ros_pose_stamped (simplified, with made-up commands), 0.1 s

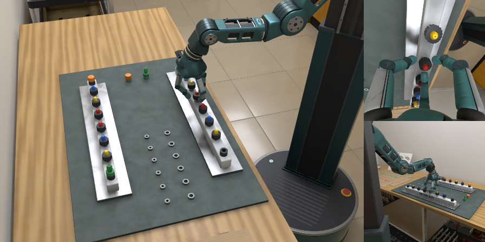R 432 -359 947, -9 15 -98, -48 86 18, 40, tips 0 -28 153, 24 14 152, -25 14 152. Base. Camera 1406 199 1804, -64 -40 -66, -54 84 0
pose: {position: {x: 0.4317, y: -0.3595, z: 0.9466}, orientation: {x: 0.252, y: -0.964, z: -0.085, w: 0.023}}
gripper: {position: 0.0396}
thumb: {thumb_x: 0.0000, thumb_y: -0.0281, thumb_z: 0.1527}
index: {index_x: 0.0240, index_y: 0.0138, index_z: 0.1520}
middle: {middle_x: -0.0246, middle_y: 0.0142, middle_z: 0.1524}
base: {forward: 0.0000, left: 0.0000, turn_left: 0.000}

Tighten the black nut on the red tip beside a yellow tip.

pose: {position: {x: 0.4307, y: -0.3602, z: 0.9445}, orientation: {x: 0.285, y: -0.954, z: -0.085, w: 0.026}}
thumb: {thumb_x: 0.0000, thumb_y: -0.0280, thumb_z: 0.1527}
index: {index_x: 0.0236, index_y: 0.0142, index_z: 0.1521}
middle: {middle_x: -0.0248, middle_y: 0.0140, middle_z: 0.1523}
base: {forward: 0.0001, left: 0.0000, turn_left: 0.000}
